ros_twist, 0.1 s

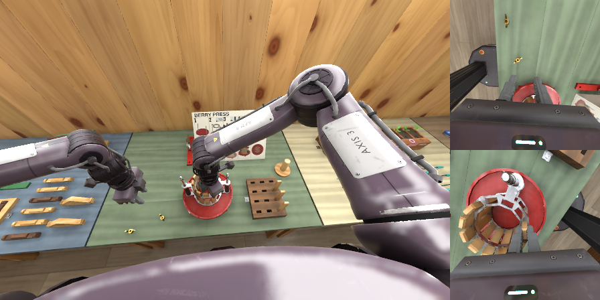R 391 22 163, 0 -1 -100, -88 -48 0, 9. L 377 285 221, 1 0 -100, 100 -3 1, 34. Base. Camera 131 -5 776, 61 -7 -79, -10 -99 0

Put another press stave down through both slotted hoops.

right_twist: {linear: {x: -0.007, y: 0.003, z: -0.011}, angular: {x: 0.00, y: 0.00, z: 0.00}}
right_gripper: {position: 0.000}
left_twist: {linear: {x: 0.000, y: 0.000, z: 0.000}, angular: {x: 0.00, y: 0.00, z: 0.00}}
left_gripper: {position: 0.034}
cmd_vel: {linear: {x: 0.000, y: 0.000}, angular: {z: 0.00}}
